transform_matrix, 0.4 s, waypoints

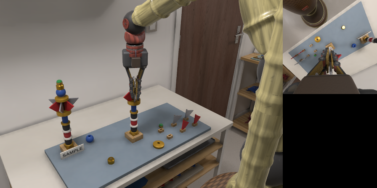R 559 50 1041, 0 0 -100, 45 89 0, 4. Base. Camera -172 520 1471, 74 -51 -44, -56 -83 1
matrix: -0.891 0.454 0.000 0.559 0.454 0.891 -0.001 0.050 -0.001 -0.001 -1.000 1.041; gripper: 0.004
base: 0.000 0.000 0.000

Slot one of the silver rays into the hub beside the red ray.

matrix: -0.891 0.454 0.000 0.560 0.454 0.891 -0.001 0.050 0.000 -0.001 -1.000 1.036; gripper: 0.000
